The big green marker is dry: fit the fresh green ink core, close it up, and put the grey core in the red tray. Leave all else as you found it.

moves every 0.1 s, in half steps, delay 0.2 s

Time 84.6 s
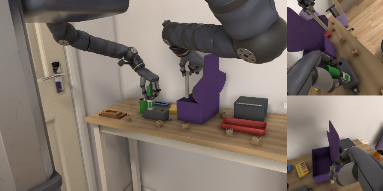C515 R540540465485583554596500526004t515534624i516559625m507545563r490543556l478542551e554507358 L501571502500600500417500556018t521472624i524437626m505439625r490457556l478459551e420493483

R499500497t501508498i501493498 Lt493482495i499509497m501507497
R491498489 L501496498t497494499i500503499m500503499
R481496475 L501492498t500501500i500499500m499499500
R466492453 L499486497t500502500i499498500m499498500
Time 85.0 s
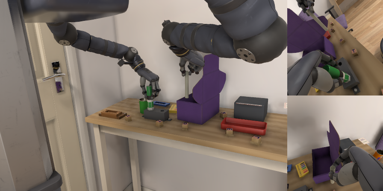C515 R539540465485583554596500526004t515534624i516560625m507545563r490543556l478542551e554507358 L501571502500600500417500556019t520472625i524437626m506439625r490457556l478459551e420493483

R463488434500494500500e509506455 L499478497t500502500i499497500m500496500
R499492422498484499500e541482429 L498464499t500503500i500496500m500496500
R547498423496472499500 L500448500t498511499i500488500m501488500r500502504l500500503
R585506439492464497500 L504426498499498502500t496517499i500482499m501481500r500501503l500501503
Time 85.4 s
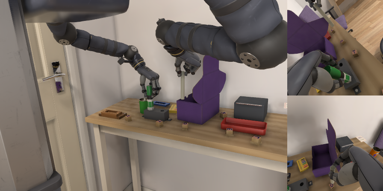C515 R533538453484583553595500530004t515534624i516560625m507545563r490543556l478542551e557507347 L501567502500600499417500556025t520475625i524434626m505435625r490457556l478459551e418492484

R602512460492462494500 L511410491492494504500t496512500r500502506l501502506
R610522487492460494500e559422455 L527416470473478511500t497506500i500492500r500501504
R613530509490460493500e551428489 L545434451453460519500i500498500r500500504l500500503
R618532522491462492500e543434515 L553450444447454522500m501499500r500500502l500500502
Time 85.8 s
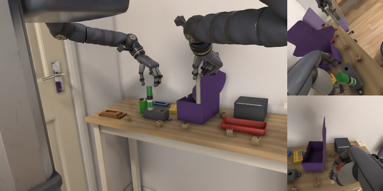C515 R551540442474586543584499554004t515534624i516560625m507545563r490543556l478542551e571492331 L503550500498600495415501553058t516490624i524417625m506417625r490459561l479460556e416486488

R616534525491464492500e537438537 L550460447450458520500r500500502l500500502
R607534524490466490500 L536470461464470514500
R594534522491470489500 L521482476477480509500r500500502
R578536521488478482500 L508492488489488505500r500501501
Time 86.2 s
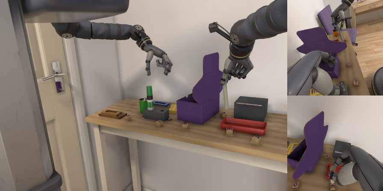C515 R576548445469591528566500575004t515534624i516560625m507545563r490543556l478542551e580479338 L514539487491590458403502523060t515491624i524416625m506416625r490459564l478461559e422487488

R561546520484486477500 L501498496496496502500r500501501
R539548514484492477500
R523538508487498479500
R512524503492500487500
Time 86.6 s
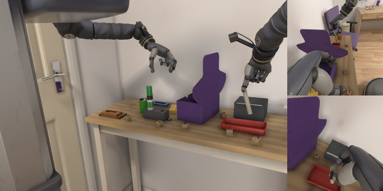C515 R592557449478596514554500584004t515534624i516560625m507545563r490543556l478542551e579476351 L515537484491587451401500516060t515491624i524416625m507416625r490460566l478461559e423487488

hold
hold
hold
R498514499
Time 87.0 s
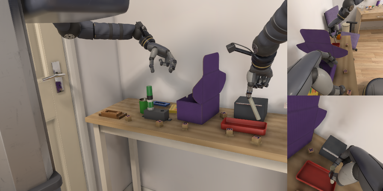C515 R594562450485598509553500585004t515534624i516560625m507545563r490543556l478542551e578477354 L516537484491587451401500516060t515491624i524416625m507416625r490460566l478461559e423487488

R498530499
R498542499500502500500e488516518
R499548502
R484544509
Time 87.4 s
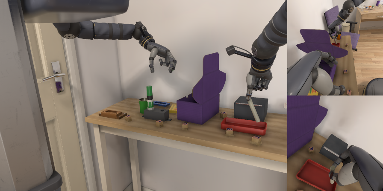C515 R594566450485598509554500584004t515534624i516560625m507545563r490543556l478542551e577480356 L515538484491587451401500516060t515491624i524416625m507416625r490460566l478461559e423487488

R472538517
R465536522
R464544521
R467550521t499509497i501491497
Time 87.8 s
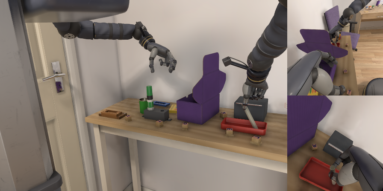C515 R590575453485598510554500584003t516534624i516560625m507545563r490543556l478542551e572486361 L515537484492587451401500516060t515491624i524416625m507416625r490460566l478461559e423487488

R473552518
R479550513
R487542508t500506498i501493498
R492536504t500502500i500498500
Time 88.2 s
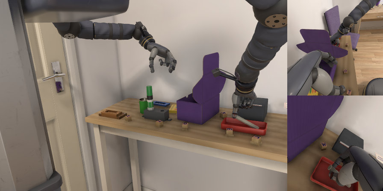C515 R583586457485598509554500584003t515535624i516559625m507545563r490543556l478542551e564493369 L516538484491587451401500516060t515491624i524416625m507416625r490460566l478461559e423487488

R495528504t501499500i500501500
R498516503t501498500i500502500
Rt501497500i500503500
Rt500496500i499504500
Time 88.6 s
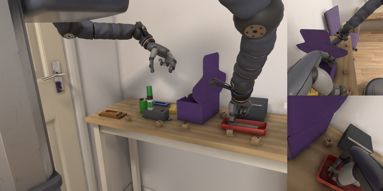C515 R582593458485598510554500584005t515533624i516561626m507545563r490543556l478542551e558495373 L515538484491587451401500516060t515491624i524416625m507416625r490460566l478461559e423487488

Rt500495500i500504500m500498503r500498503l500499504
Ri500503500m500499504r500498506l500499503
Rm500499507r500500505l501498506
R500498500m500500504r500500502l500499503
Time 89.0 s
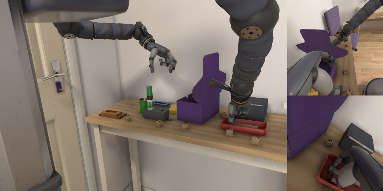C515 R582593458485598510554500584011t515529624i515565626m507544565r490542558l478541553e558496374 L515538484491587451401500516060t515491624i524416625m507416625r490460566l478461559e423487488

R500484500r500500502l500500503
R499462497t500496500i500503500m500500502r500500502l500500502
R496434488506500509500t500488500i500512500r500500502e560466444
R491414474513500521500t500485500i500515500m499500502r500500502l501500501e570454425
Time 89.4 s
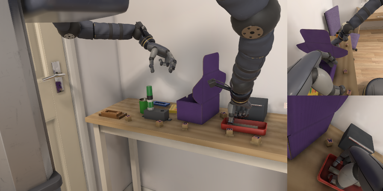C515 R582591458486598510554500584013t515527624i515567626m507544569r490541562l478540557e561494370 L515538484492587451401500516060t515491624i524416625m507416625r490460566l478461559e423487488

R483410462519500530500m499500503l501500501e567450415
R476416453523500537500e557448416
R479432457521500533500m500500502r500499501e541458429
R484450470516500526500e523474448
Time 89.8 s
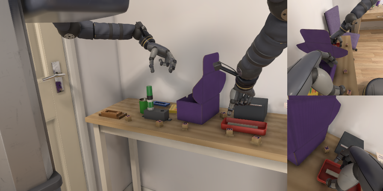C515 R579573452470593520554499584035t515513624i515581626m506544573r490541565l479539559e575484353 L516538484491587451401500516060t515491624i524416625m507416625r490460566l478461559e423487488

R487470484509498516500r500499501e510486471
Re503494488
R497498501501500503500
hold
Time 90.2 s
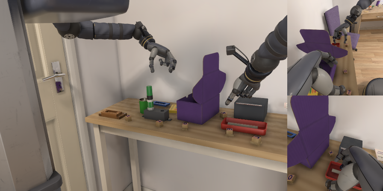C515 R575563447456585529554499584036t515512624i515582626m506544574r490540566l479539559e578480346 L515537484492587451401500516060t515491624i524416625m507416625r490460566l478461559e423487488

R499500497
hold
hold
hold
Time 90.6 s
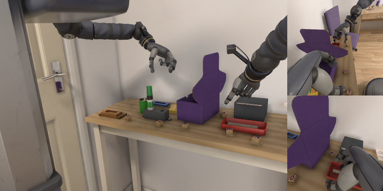C515 R575563447455585529554500584036t515512624i515582626m506544574r490540566l479539559e578481345 L515538484491587451401500516060t515491624i524416625m507416625r490460566l478461559e423487488

hold
hold
hold
R500500500
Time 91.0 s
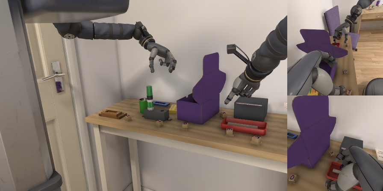C515 R575563447456585529554500584036t515512624i515582626m506544574r490540566l479539559e578481345 L515538484491587451401500516060t515491624i524416625m507416625r490460566l478461559e423487488

hold
hold
hold
hold
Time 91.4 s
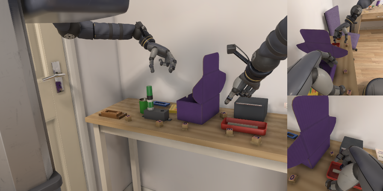C515 R575563447456585529554500584036t515512624i515582626m506544574r490540566l479539559e578481345 L515538484491587451401500516060t515491624i524416625m507416625r490460566l478461559e423487488

done
